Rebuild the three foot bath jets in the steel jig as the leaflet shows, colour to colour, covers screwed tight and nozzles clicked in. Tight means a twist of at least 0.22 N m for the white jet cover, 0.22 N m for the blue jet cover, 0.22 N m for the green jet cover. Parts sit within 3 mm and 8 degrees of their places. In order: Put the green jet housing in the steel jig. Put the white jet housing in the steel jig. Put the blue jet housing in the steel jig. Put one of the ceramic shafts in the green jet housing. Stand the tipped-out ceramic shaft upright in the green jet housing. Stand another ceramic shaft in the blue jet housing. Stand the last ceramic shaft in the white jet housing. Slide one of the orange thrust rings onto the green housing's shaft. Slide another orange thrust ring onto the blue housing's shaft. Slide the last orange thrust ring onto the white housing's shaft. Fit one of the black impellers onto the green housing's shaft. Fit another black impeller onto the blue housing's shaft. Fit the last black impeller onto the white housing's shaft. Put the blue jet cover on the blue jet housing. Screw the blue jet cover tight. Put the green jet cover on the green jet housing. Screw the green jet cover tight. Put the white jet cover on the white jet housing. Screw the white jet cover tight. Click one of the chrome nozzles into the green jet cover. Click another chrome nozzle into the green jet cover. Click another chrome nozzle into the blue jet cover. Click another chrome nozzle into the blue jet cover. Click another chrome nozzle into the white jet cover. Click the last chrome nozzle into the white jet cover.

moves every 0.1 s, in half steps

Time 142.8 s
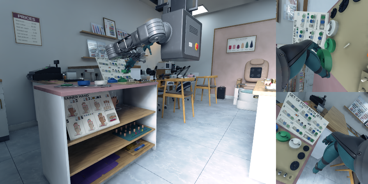C508 R522453654500600500424500564096t515488623i521606624m504606625r487607622e616456636 L468499593442579481530500405083t515503625i524405626m506405626r489457555e457466504

L412500438500488500500
L413502436500486500500
L412500438499486502500e469492428
L412500438499488502500e473488429
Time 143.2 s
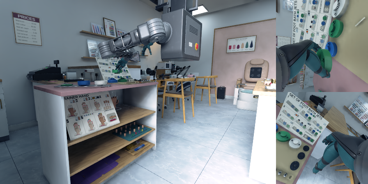C508 R522453654500600500424500564096t515488623i521606624m504606625r487607622e616456636 L452499580443579476538500408083t515503625i524405626m506405626r489457555e449465488

L412500438500488500500e478490429
L413502436500486500500e482492428
L414502439500486500500e487492433
L414502439500486500500e490492434
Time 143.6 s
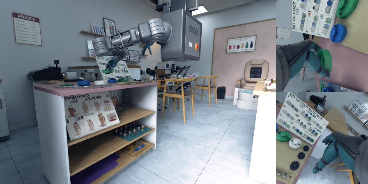C508 R522453654500600500424500565096t515488623i521606624m504606625r487607622e616456636 L430499565446579470548500412083t515503625i524405626m506405626r489457555e445463472

L413502436500486500500e494490438
L413502436500488500500e496488438
L413502436500488500500e498488443
L412500438499488502500e500490450
